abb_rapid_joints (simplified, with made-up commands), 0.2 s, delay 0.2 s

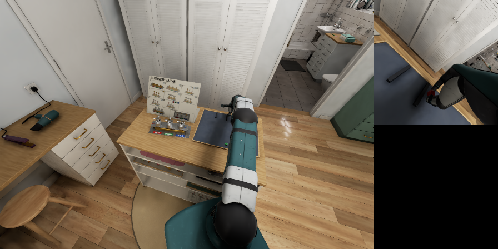R joints 33 70 49 25 -1, 703 -403 51, 0 0 -100, 85 -53 0, 5, tips 16 31 124, 16 59 126, 6 44 70. Torso joints 659. Base. Head -16 46. Camera -8 149 775, 68 -19 -71, -28 -96 0
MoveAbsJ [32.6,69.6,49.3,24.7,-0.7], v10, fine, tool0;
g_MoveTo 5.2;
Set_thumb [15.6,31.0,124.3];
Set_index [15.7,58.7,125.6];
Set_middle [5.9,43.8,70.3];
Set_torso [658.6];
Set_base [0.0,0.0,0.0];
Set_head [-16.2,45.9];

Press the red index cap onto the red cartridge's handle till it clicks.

MoveAbsJ [25.4,57.9,65.7,20.3,-0.5], v400, fine, tool0;
g_MoveTo 0.0;
Set_thumb [16.5,41.4,121.5];
Set_index [17.1,49.6,122.6];
Set_middle [5.9,43.9,66.3];
